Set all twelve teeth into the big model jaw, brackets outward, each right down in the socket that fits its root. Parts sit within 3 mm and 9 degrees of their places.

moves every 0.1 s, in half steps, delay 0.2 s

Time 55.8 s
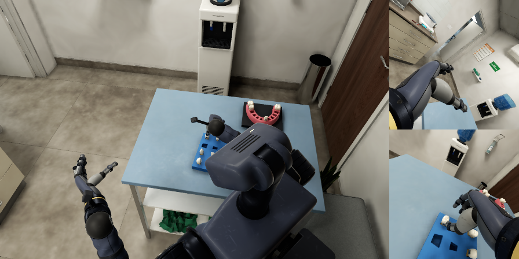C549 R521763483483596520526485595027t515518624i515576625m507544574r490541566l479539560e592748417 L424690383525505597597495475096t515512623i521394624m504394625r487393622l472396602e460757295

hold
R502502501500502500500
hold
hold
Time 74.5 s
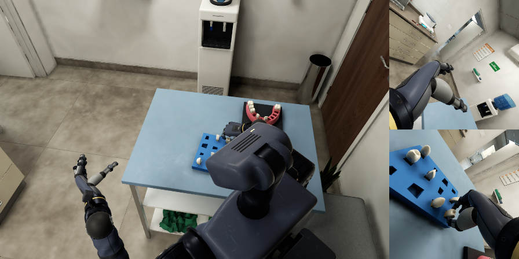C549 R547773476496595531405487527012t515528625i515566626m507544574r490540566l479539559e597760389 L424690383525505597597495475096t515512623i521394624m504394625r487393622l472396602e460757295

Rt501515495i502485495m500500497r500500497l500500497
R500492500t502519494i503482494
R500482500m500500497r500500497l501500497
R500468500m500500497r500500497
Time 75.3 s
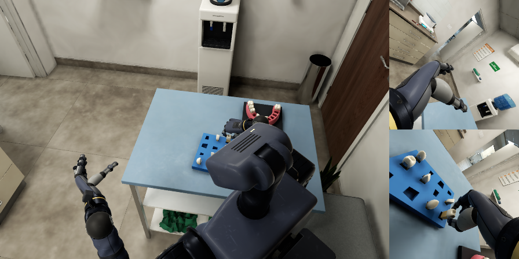C549 R549764477496595531405487527010t515529624i516564625m507544568r490540560l479540554e597759393 L424690383525505597597495475096t515512623i521394624m504394625r487393622l472396602e460757295

R567454547500504500500
R577466553500506500500m500500497r500501498l500501498
R579474555500506500500e525474539
R579478555500506500500e521474537
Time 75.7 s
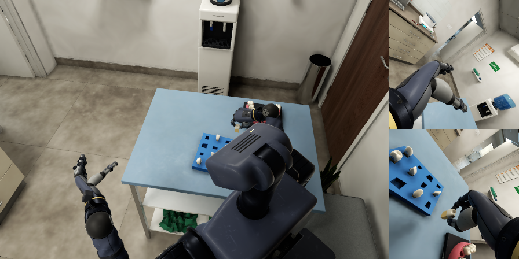C549 R562753486497595532406487530010t515529624i516564625m507544564r490541557l479540552e603753403 L424690383525505597597495475096t515512623i521394624m504394625r487393622l472396602e460757295

R579480555500506500500m500501499r499501499l500501499e524470537
R581486556501506498500
R581492556501506498500
R581496556500508500500
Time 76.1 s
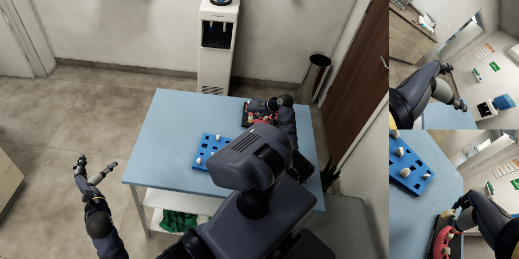C549 R579749498498595532407487534010t515529624i516564625m507545563r490542556l478541551e608747411 L424690383525505597597495475096t515512623i521394624m504394625r487393622l472396602e460757295

R580498557500508500500
R582500557501506498500
R582500557501506498500
R581500556501506498500
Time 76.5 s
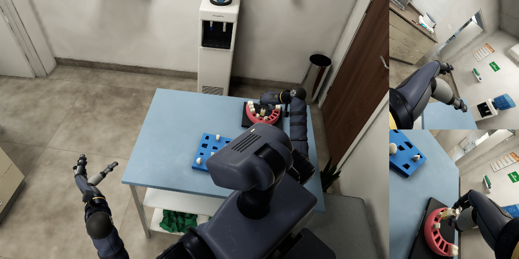C549 R597749510500595532409487539010t515529624i516564625m507545563r490542556l478542551e614739418 L424690383525505597597495475096t515512623i521394624m504394625r487393622l472396602e460757295

R579500555501506498500
R566504546
R549510535500504500500
R524514518
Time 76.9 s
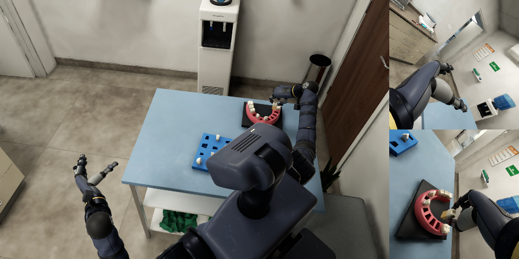C549 R613750521501595531410487542010t515529624i516564625m507545563r490542556l478542551e618728426 L424690383525505597597495475096t515512623i521394624m504394625r487393622l472396602e460757295

R508512505
R500508500
R498504499501500498500
R498502499
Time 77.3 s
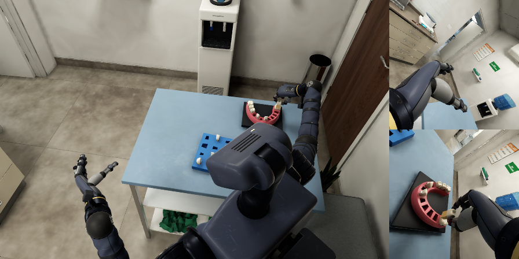C549 R617752524501595531411487543010t515529624i516564625m507545563r490542556l478542551e619725428 L424690383525505597597495475096t515512623i521394624m504394625r487393622l472396602e460757295

hold
hold
R502512501498506499500
R501524503497510501500
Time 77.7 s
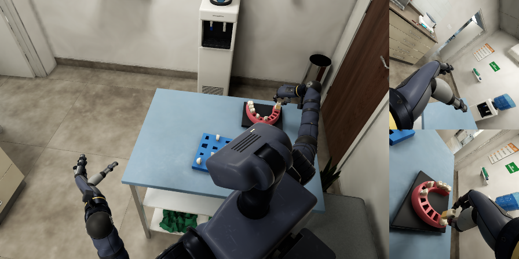C549 R617752523502595532411487543010t515529624i516564625m507545563r490542556l478542551e619726427 L424690383525505597597495475096t515512623i521394624m504394625r487393622l472396602e460757295

R499530502497508501500t503518495r500501500
R500532500498504499500
R500528500
R500522500
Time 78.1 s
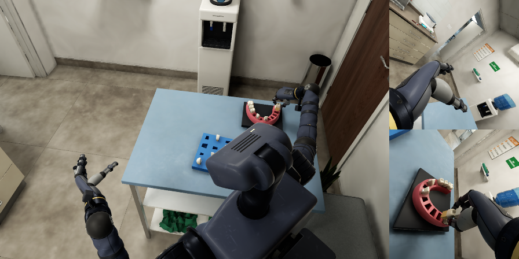C549 R617758524503595530413488548010t516529624i516564625m507545563r490542556l478542551e618728427 L424690383525505597597495475096t515512623i521394624m504394625r487393622l472396602e460757295

R500516500
R500518500
R500520500
R500522500
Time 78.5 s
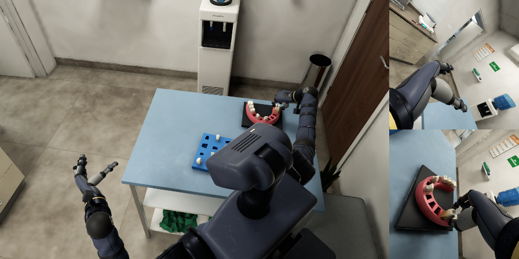C549 R617763524504595530413488548010t516529624i516564625m507545563r490543556l478542551e617728426 L424690383525505597597495475096t515512623i521394624m504394625r487393622l472396602e460757295

R500518500
R500514500
hold
R498502499
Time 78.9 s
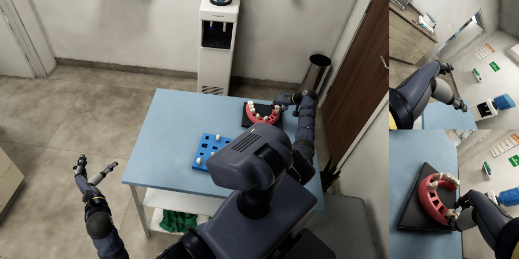C549 R617767524504595530413488548010t516529624i516564625m507545563r490543556l478542551e616729426 L424690383525505597597495475096t515512623i521394624m504394625r487393622l472396602e460757295

hold
hold
R500502500t502513496i501487496
Rt500505499i500496499
Rt500499500i500501500
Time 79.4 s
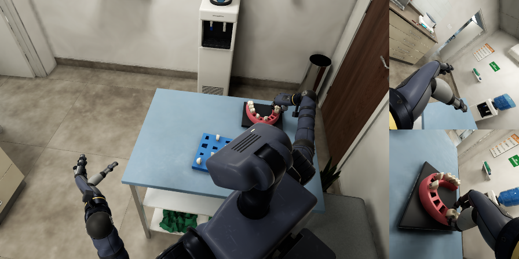C549 R617767524504595530413489548010t516529624i516564625m507545563r490543556l478542551e616729426 L424690383525505597597495475096t515512623i521394624m504394625r487393622l472396602e460757295

R500498500t500498500i501502500
R500492500t501497500i501503500
R500484500t500496500i500504500
R498468496t500491500i500508500m500499505r500499502l500499504
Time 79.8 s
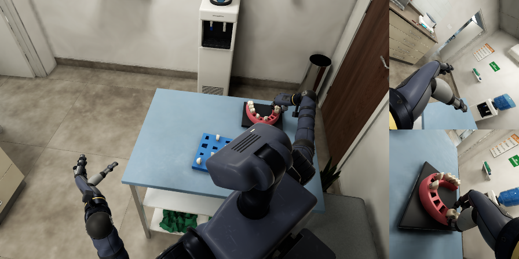C549 R617767524504595530413489548014t516527624i516566625m507545563r490543556l478542551e616729426 L424690383525505597597495475096t515512623i521394624m504394625r487393622l472396602e460757295

R490456489t499493500i499507500m500499506r500498506l500499503e499508494
R469456474m500500506r500498506l501498505
R449464456499498502500m499500506r500500502l500500503
R436478441496496502500m499500505r500499503l500500503
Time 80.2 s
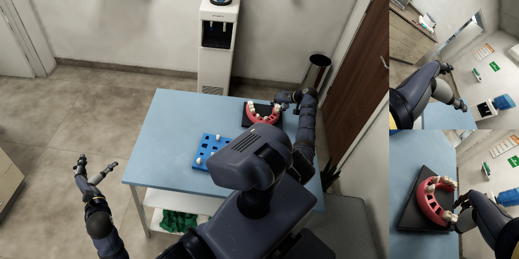C549 R615760522504595530413488548025t515519624i516574625m507544568r490541560l478540554e616732424 L424690383525505597597495475096t515512623i521394624m504394625r487393622l472396602e460757295

R428488434496494502500t500499500r500499503l500500503
R423498430496494502500m500500502l501500502
R423500430495494504500r500500502
R423502430495494504500l501500501
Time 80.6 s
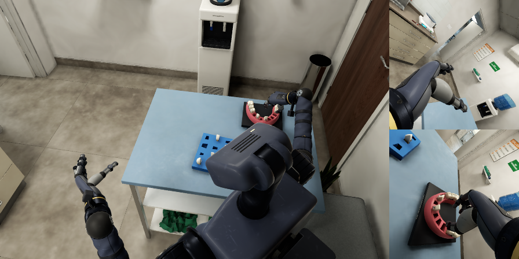C549 R601755510502596529412489546026t515518624i515575625m506544573r490540564l478540558e614742415 L424690383525505597597495475096t515512623i521394624m504394625r487393622l472396602e460757295

R422502432496492502500
R422502432496492502500l500499501e472534461
R425502431495492504500e470532465
R425504431495492504500e473528464
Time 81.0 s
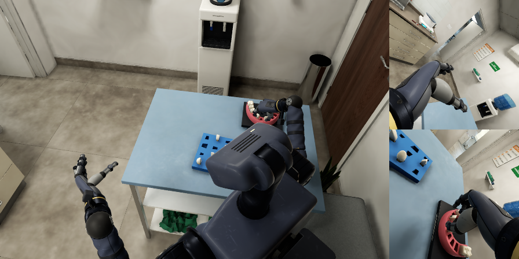C549 R584756495499596526410488542027t515518624i515575625m506544574r490540566l479540559e609750405 L424690383525505597597495475096t515512623i521394624m504394625r487393622l472396602e460757295

R425506431494492501500e474524462
R424508433494494501500
R424508433495494504500
R425508431495492504500
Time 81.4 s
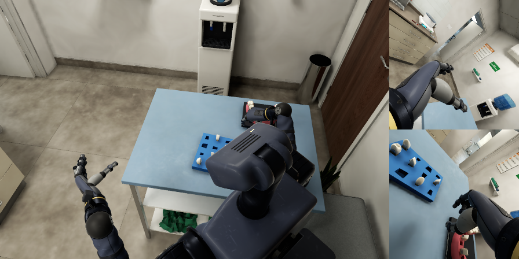C549 R568757480497597523408488537027t515518624i515575625m506544574r490540566l478539560e603755397 L424690383525505597597495475096t515512623i521394624m504394625r487393622l472396602e460757295

R425508431496492502500
R425510431496494502500e469520464
R424508433496494502500e464518463
R424508433496494502500e472514466
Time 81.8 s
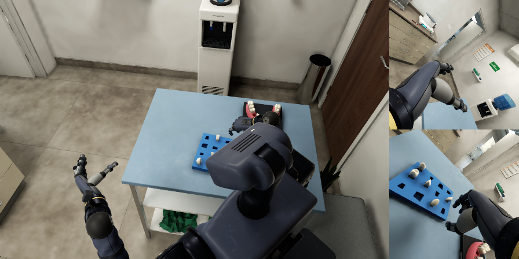C549 R552759465494598520406487533027t515518624i515575625m506544574r490540566l478539560e598760389 L424690383525505597597495475096t515512623i521394624m504394625r487393622l472396602e460757295

R424506433496494502500e497504475
R425506431496494502500e504502479
R428506434497494501500e510500488
R439510443497494501500e505502489
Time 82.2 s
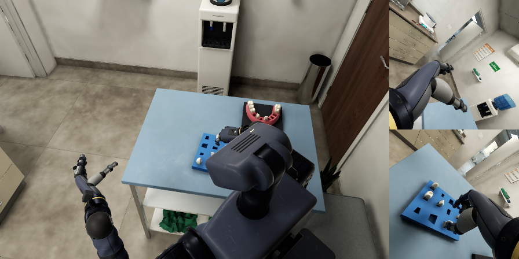C549 R535760451492598517405487529027t515518624i515575625m506544574r490540566l478539560e595761383 L424690383525505597597495475096t515512623i521394624m504394625r487393622l472396602e460757295

R455512460
R475514480
R493514493499500502500
R501510498
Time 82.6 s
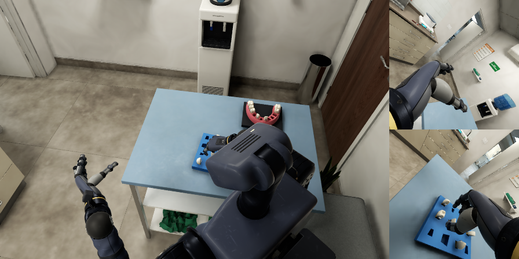C549 R523762440491598516404487527027t515518624i515575625m506544574r490540566l478539560e595762380 L424690383525505597597495475096t515512623i521394624m504394625r487393622l472396602e460757295

R502504501
hold
hold
R500500500
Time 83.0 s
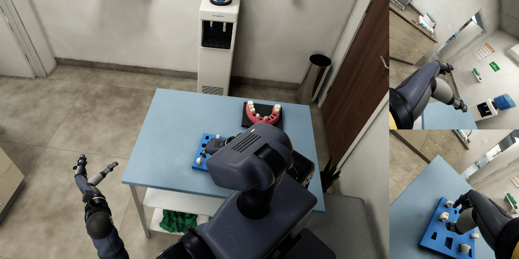C549 R523764440491598515405487527027t515518624i515575625m506544574r490540566l478539560e595762379 L424690383525505597597495475096t515512623i521394624m504394625r487393622l472396602e460757295

hold
R500502500t500504500i500497500
R500514500t500505500i500496500
R500526500e522496495
R500532500t500504500i500496500e535492501
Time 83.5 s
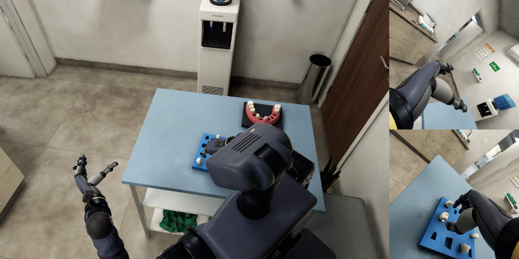C549 R523764440491598516405487527024t515520624i515574625m506544574r490540566l478539560e595762379 L424690383525505597597495475096t515512623i521394624m504394625r487393622l472396602e460757295

R500532500t500504500i500496500e528494496
R500526500
R498518499t499504500i499496500
R499508497t499504500i499496500
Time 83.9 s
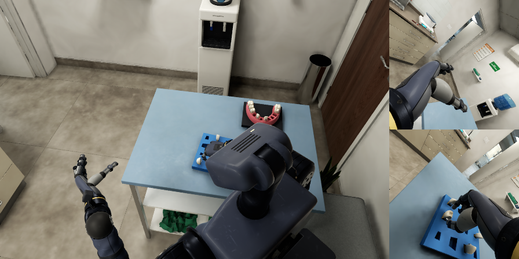C549 R523771440491598515405487527017t515525624i516569625m506544574r490540566l478539560e601761378 L424690383525505597597495475096t515512623i521394624m504394625r487393622l472396602e460757295

Rt500504500i500496500
Rt500501500
Rt501506498i501493498m500500499l501500499
R500492500t501512497i501488497m500500497r500500497l501500497
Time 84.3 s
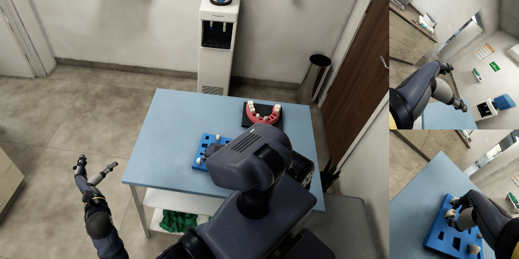C549 R523773440491598515405487527012t515528625i515567626m506544574r490540566l478539560e601761377 L424690383525505597597495475096t515512623i521394624m504394625r487393622l472396602e460757295

R500484500t502516495i502485495
R499470502m500500497r500500497l501500497
R502456504t502517495i503484495m500500497r500500497l501500498
R515444514m500500497l501500498
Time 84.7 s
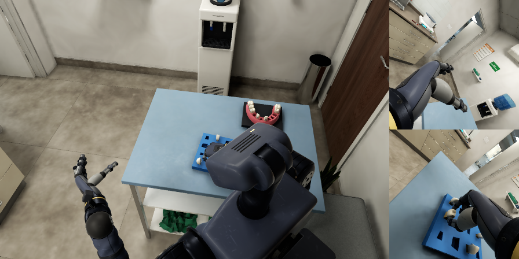C549 R523770440491598515405487527010t515529624i515564625m506544571r490540563l479539557e600761379 L424690383525505597597495475096t515512623i521394624m504394625r487393622l472396602e460757295

R529438525500504500500m500500497r500500497l500500498
R549450543500506500500t502518495i502483495m500500497l500500498e510490540
R566468556500508500500m500500497r500501497l500500498e522486533
R574484566498508499500m500500497l500501498e532484525
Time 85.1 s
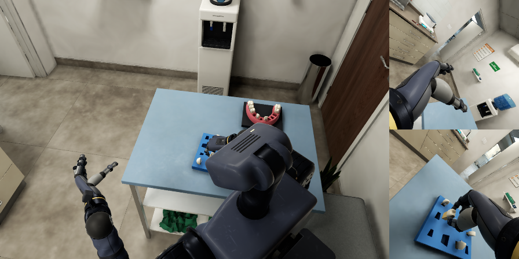C549 R527759444491598516405487529010t515529624i516564625m506544568r490539560l479539554e601759387 L424690383525505597597495475096t515512623i521394624m504394625r487393622l472396602e460757295

R578494568498508499500e532484520
R578500568500508500500m500501498r500501499l500501499e530484516
R578502568500508500500e528484515
R578500568500510500500e526484519
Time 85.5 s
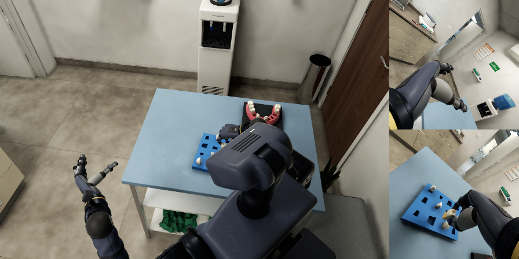C549 R543756458492598516407487534010t515530624i515564625m506544564r490540558l479540552e608756392 L424690383525505597597495475096t515512623i521394624m504394625r487393622l472396602e460757295

R576498567500510500500r499501499l500501499e524484522
R576492567501510498500e522480528
R576486567501510498500e522476533
R575482564501510498500r500502499e521474534
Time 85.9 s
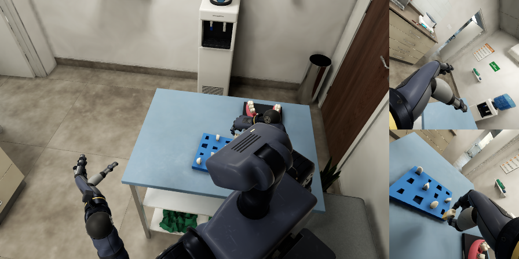C549 R560756472493598516409487540010t515530624i515565625m506545563r490541557l478541551e613752397 L424690383525505597597495475096t515512623i521394624m504394625r487393622l472396602e460757295

R575478564500510500500e519472538
R574478566500510500500
R574480566500508500500
R576486567501508498500
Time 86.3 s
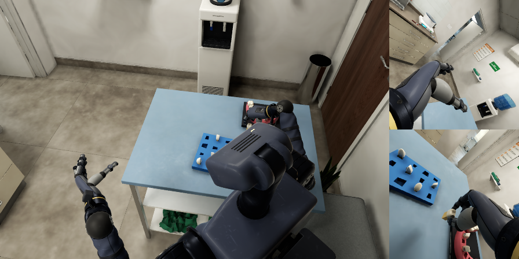C549 R576751486494598516413487547010t515530624i515565625m506545563r490543556l478542551e617746405 L424690383525505597597495475096t515512623i521394624m504394625r487393622l472396602e460757295

R576492567501510498500
R577498565501510498500
R577498565502508501500
R576500567502508501500
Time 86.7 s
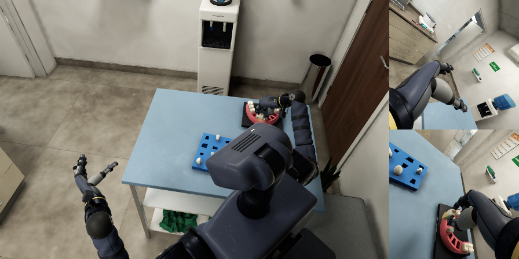C549 R593749500495599516416487552010t515530624i515565625m506545563r490543556l478542551e621738413 L424690383525505597597495475096t515512623i521394624m504394625r487393622l472396602e460757295

R574502566501508498500
R563506554501506498500
R545510540501504498500
R522512521
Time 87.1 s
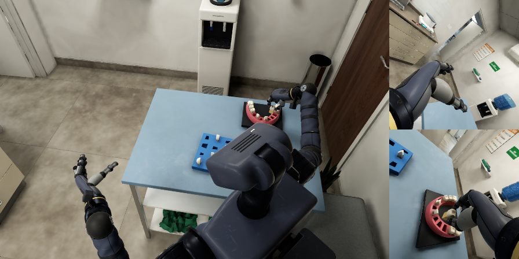C549 R609749514496598517419487557010t515530624i515565625m506545563r490543556l478542551e623728422 L424690383525505597597495475096t515512623i521394624m504394625r487393622l472396602e460757295

R506512506
R500510500
hold
hold
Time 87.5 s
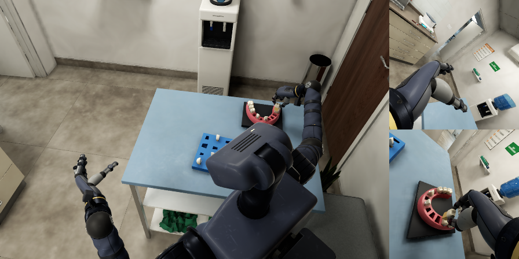C549 R613752518496598517419487558010t515530624i515565625m506545563r490543556l478542551e623726424 L424690383525505597597495475096t515512623i521394624m504394625r487393622l472396602e460757295

hold
R500512500498506499500
R501524498497510498500
R501532498497508498500
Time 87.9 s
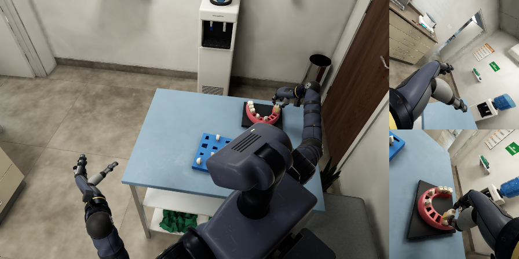C549 R614753518497599517420488559010t515530624i515565625m506545563r490543556l478542551e623726424 L424690383525505597597495475096t515512623i521394624m504394625r487393622l472396602e460757295

R502532501
R500528500
R500520500
R500516500
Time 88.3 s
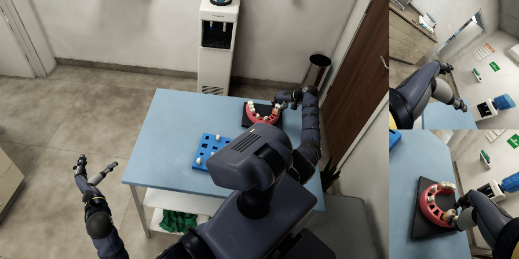C549 R614760518498599515422489562010t515530624i515565625m506545563r490543556l478542551e622729423 L424690383525505597597495475096t515512623i521394624m504394625r487393622l472396602e460757295

R500518500
R498520499
R498522499
R500520500
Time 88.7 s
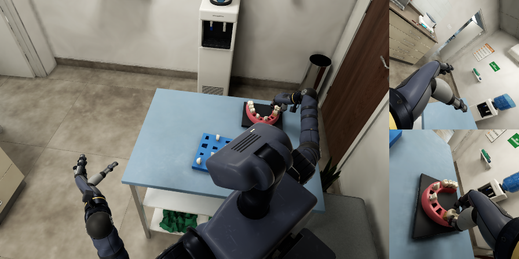C549 R614764518498599515422489562010t515530624i515565625m506545563r490543556l478542551e621730422 L424690383525505597597495475096t515512623i521394624m504394625r487393622l472396602e460757295

R500514500
R500506500
hold
hold
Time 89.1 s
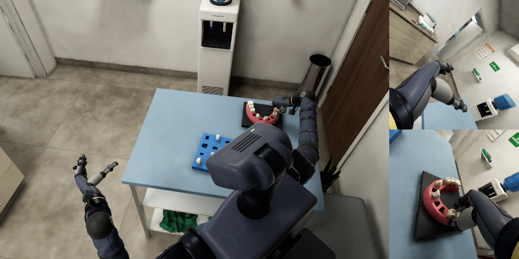C549 R614767518498599516422489562010t515530624i515564625m506545563r490543556l478542551e621730422 L424690383525505597597495475096t515512623i521394624m504394625r487393622l472396602e460757295

R500502500
Rt502513496i502487496
R500504500t501504499i501495499
Rt500499500i500501500
R500502500t500498500i500502500
R500500500t500497500i500503500
R500492500t500496500i500504500
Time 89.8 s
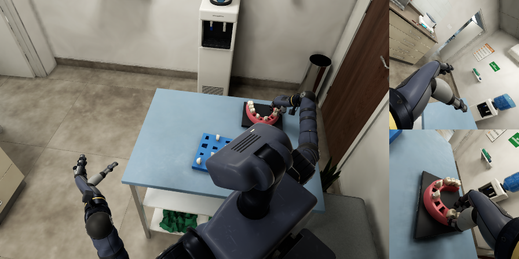C549 R614767518499599515422489562013t515528624i515567625m506545563r490543556l478542551e621730422 L424690382525505597597495475096t515512623i521394624m504394625r487393622l472396602e460757295

R500482500t500492500i500507500m500499505r500498504l500499504
R498468496t500494500m500498507l500499503
R489458491m500499507r500498507l501498506
R467456477500498500500m500500506r500500504l501499503
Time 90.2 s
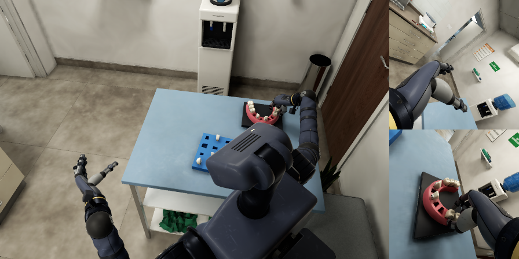C549 R613764518499599515422489562023t515521624i515573625m506544568r490541559l478541553e621730422 L424690383525505597597495475096t515512623i521394624m504394625r487393622l472396602e460757295

R445462460500496500500r500500504l500500503
R427478447502494501500l500500502e490542463
R420490440503492499500m500500501r500500502e485548460
R416498438503490499500r500500502e483544459
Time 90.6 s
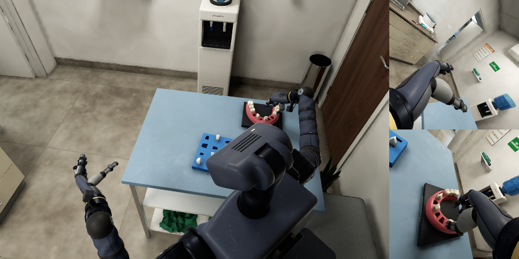C549 R603756511498599516421489560024t515520624i515574625m506543573r490541564l478540558e621735416 L424690383525505597597495475096t515512623i521394624m504394625r487393622l472396602e460757295

R413500438503490499500l501500501
R413500438502490501500r500499501
R416502438502490501500
R416502438502490501500
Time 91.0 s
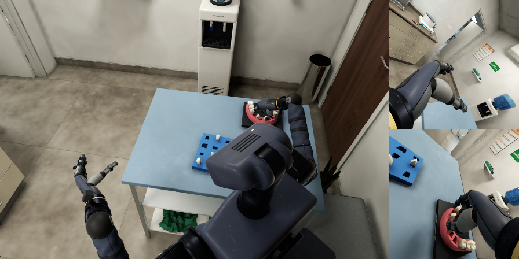C549 R585756497498598519417488554024t515520624i515574625m506543574r490541566l479539559e618744408 L424690383525505597597495475096t515512623i521394624m504394625r487393622l472396602e460757295

R415504437502490501500
R413506438503490499500e475528472
R415508440503488499500e472526473
R415508440502488501500e474524474
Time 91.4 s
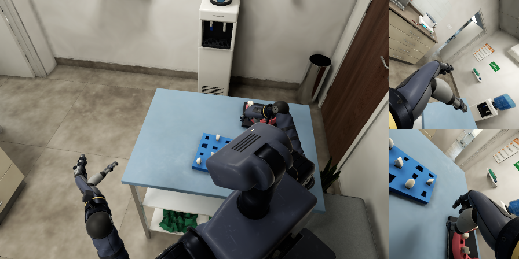C549 R566756484497598521413487548024t515520624i515574625m506543574r490540566l479539559e614750401 L424690383525505597597495475096t515512623i521394624m504394625r487393622l472396602e460757295

R416508438502490501500e475522475
R416508438502490501500e473520476
R416508438504490500500e470518476
R413508438504490500500e467518477
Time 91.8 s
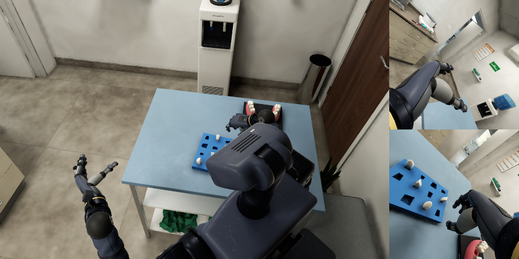C549 R548758471495597522410487540024t515520624i515574625m506543574r490540566l479539559e608754395 L424690383525505597597495475096t515512623i521394624m504394625r487393622l472396602e460757295

R415508437502490501500e465518480
R415506440502490501500e461518483
R416508438502490501500e458516481
R416506438503492502500e456516480
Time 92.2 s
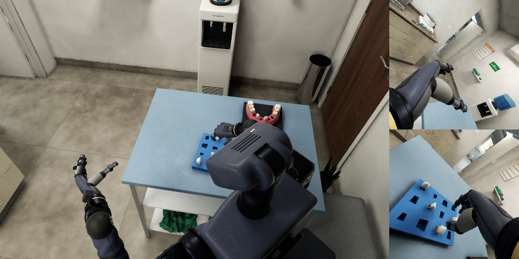C549 R530760458494597524407486533024t515520624i515574625m506543574r490540566l479539559e600758391 L424690383525505597597495475096t515512623i521394624m504394625r487393622l472396602e460757295

R419506442503492502500e455514481
R434508451502494501500e461510483
R451510465500496500500e473506483
R475514480e487504487
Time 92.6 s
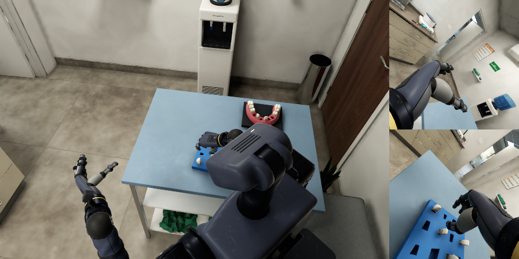C549 R513761446492596526405484528024t515520624i515574625m506543574r490540566l479539559e591761387 L424690382525505597597495475096t515512623i521394624m504394625r487393622l472396602e460757295

R493514493500498500500
R500510500
R502506501
hold
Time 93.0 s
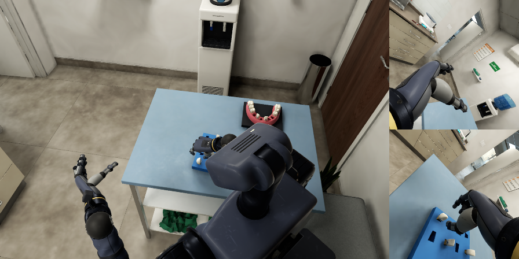C549 R509764443492596526405485527024t515520624i515574625m506543574r490540566l479539559e590762385 L424690383525505597597495475096t515512623i521394624m504394625r487393622l472396602e460757295

hold
hold
R500514500t500505500i499495500
R500528500
R500534500i500495500
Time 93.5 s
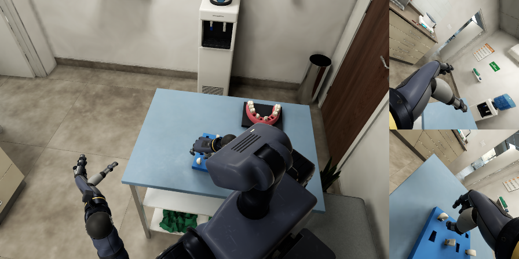C549 R510764443491596526405484527024t515520624i515574625m506543574r490540566l479539559e590762385 L424690383525505597597495475096t515512623i521394624m504394625r487393622l472396602e460757295

R500532500t500504500i500494500
R501526498i500494500
R500518500t500504500i500494500
Rt500504500i501494500
